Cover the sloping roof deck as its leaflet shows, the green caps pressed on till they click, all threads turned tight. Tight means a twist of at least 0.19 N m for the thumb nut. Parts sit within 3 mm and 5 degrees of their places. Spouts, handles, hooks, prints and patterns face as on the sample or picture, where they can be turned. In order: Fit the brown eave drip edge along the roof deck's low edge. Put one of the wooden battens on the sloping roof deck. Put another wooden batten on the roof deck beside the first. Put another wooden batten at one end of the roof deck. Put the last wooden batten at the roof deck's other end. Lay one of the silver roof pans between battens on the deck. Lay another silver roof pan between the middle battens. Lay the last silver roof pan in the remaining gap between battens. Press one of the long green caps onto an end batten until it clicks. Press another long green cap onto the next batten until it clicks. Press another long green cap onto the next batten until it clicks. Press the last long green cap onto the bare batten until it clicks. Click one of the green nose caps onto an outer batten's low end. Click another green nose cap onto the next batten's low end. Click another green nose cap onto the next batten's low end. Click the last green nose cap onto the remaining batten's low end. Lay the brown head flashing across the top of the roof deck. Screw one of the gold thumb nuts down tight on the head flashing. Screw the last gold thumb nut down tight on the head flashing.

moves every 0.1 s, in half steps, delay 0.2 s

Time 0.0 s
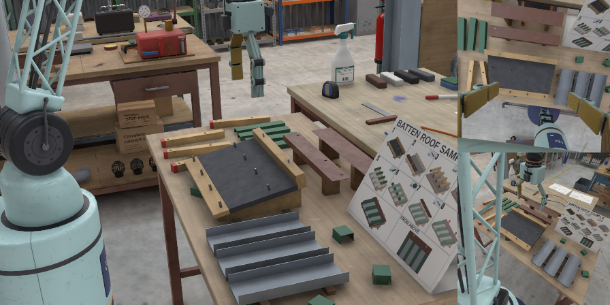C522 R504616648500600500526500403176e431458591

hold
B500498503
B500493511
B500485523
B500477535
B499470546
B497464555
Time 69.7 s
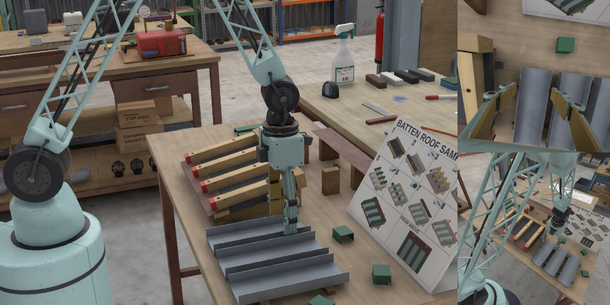C522 R522690596500600500526500403098e463503591

hold
R500500500
hold
hold
hold
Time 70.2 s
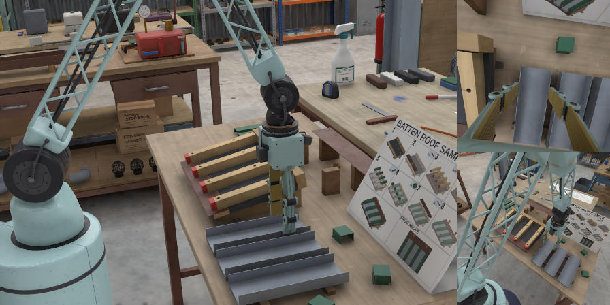C522 R523690596500600500526500403084e463503591

R500496500
R500476500
R500448500
R499418506
R496400512
R490398533
R486410555
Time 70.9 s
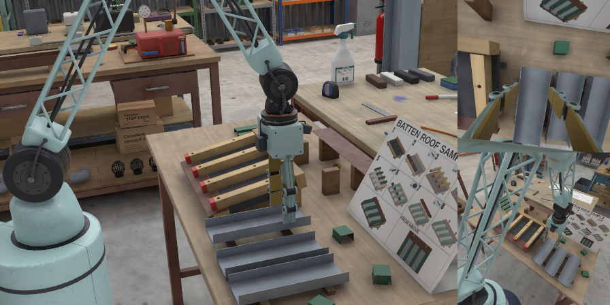C522 R522677597501600500526500403084e450496591

R479436581501500497500
R472456597501498494500
R469476606503498493500
R468488609505500497500
R469494611506500498500
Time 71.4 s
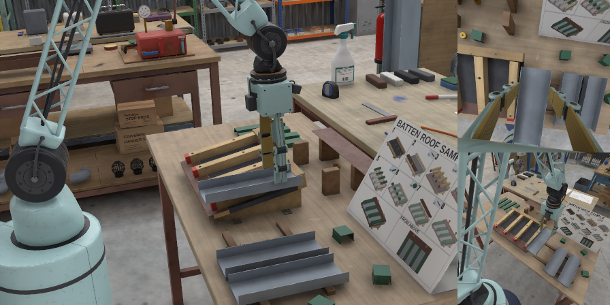C522 R517658615505600499526498404084e433488599

R469494611506500498500
R468494609505500497500
R468496609507500496500
R468496612
R468496612506498498500
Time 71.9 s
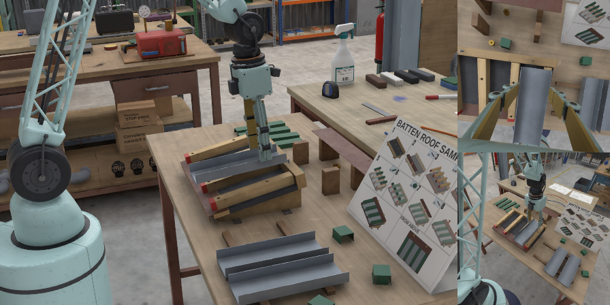C522 R509656643509600500525497403084e426487610

R469494611505498497500
R469494611507498496500
R468494612
R469498611506500498500
R472502607505500497500
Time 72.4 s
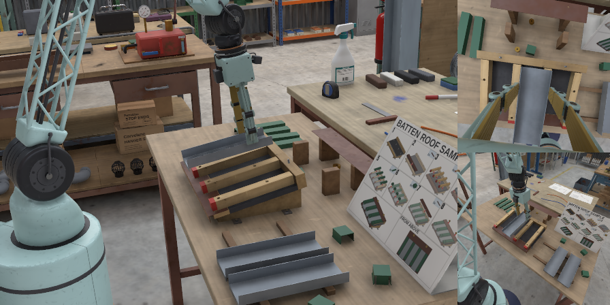C522 R502655669514599501525498403084e423488619

R475514597505498497500
R487534571
R498548542
R503548519
R503534508
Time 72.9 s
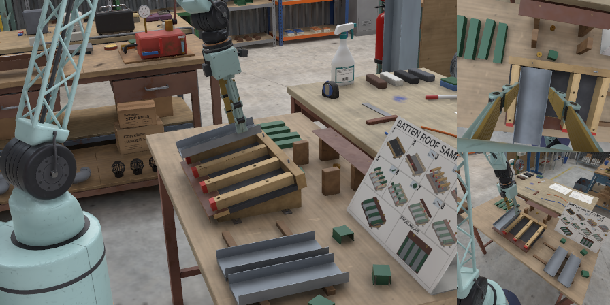C522 R496659695517598503525498403084e423493635

R502516499502500499500
hold
hold
hold
R498506501506498506500
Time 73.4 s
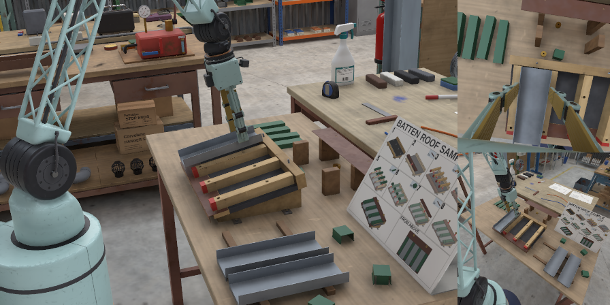C522 R497665697517598505526500403084e426494637

R497510499513498508500
R501510497512498507500
R501506497
R502504499
R502504499
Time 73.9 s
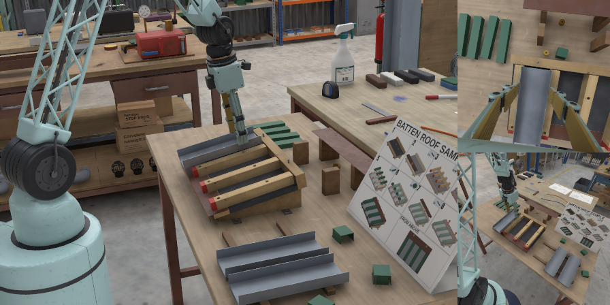C522 R496666696514598511527507404084e428494635

hold
R501502497
R501504497
R501508502499502498500
R501510504493502497500
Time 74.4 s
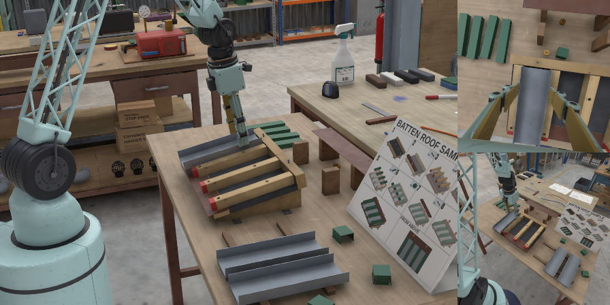C522 R497667696514598511527507404084e429494635

R499512506491502497500
R499512506491502497500
R499512503494500494500
R501510502498500494500
R501508502
